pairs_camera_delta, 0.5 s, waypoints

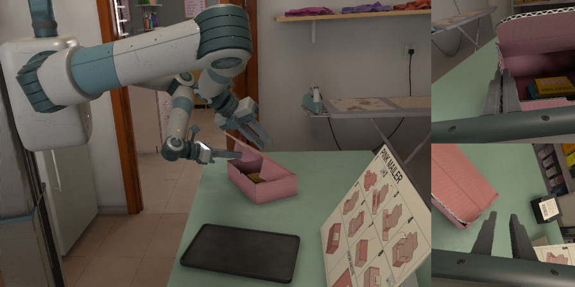R 152 -3 1157, 66 59 47, 71 -28 -65, 25. L 84 42 1417, 90 9 42, 38 26 -89, 1. Base. Camera 610, -6 -94 -33

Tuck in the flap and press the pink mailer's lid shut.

R: position x=-18 y=-28 z=+48 rotation rx=-15.6 ry=-17.1 rz=-4.8 grip=+45 | L: position x=+0 y=+0 z=+0 rotation rx=-0.1 ry=+0.0 rz=+0.0 grip=-1 | base forward=+0 left=+0 turn_left=+0.0
